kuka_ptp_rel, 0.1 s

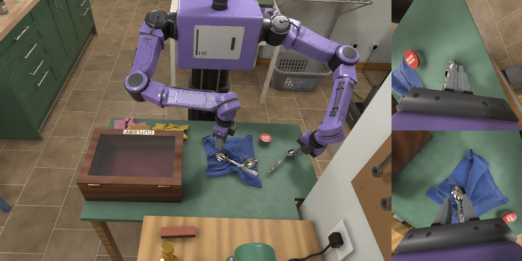R joints 68 16 101 95 -71 -118 52, 446 18 99, -1 0 -100, -90 44 0, 28. L joints 65 69 95 93 -50 -98 9, 434 347 33, -28 -24 -93, 61 70 -37, 4. Torso joints 833. Base. Camera 1150 -117 931, -68 3 -73, 0 100 4

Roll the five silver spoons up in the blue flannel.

R: PTP_REL {A1 -0.63, A2 -1.58, A3 0.10, A4 -2.34, A5 -1.30, A6 0.58, A7 -1.14}
L: PTP_REL {A1 -0.08, A2 -0.27, A3 -0.20, A4 -0.31, A5 -0.25, A6 0.33, A7 0.95}
L: GRIP(3.9)
SET_torso({t1 1.0})
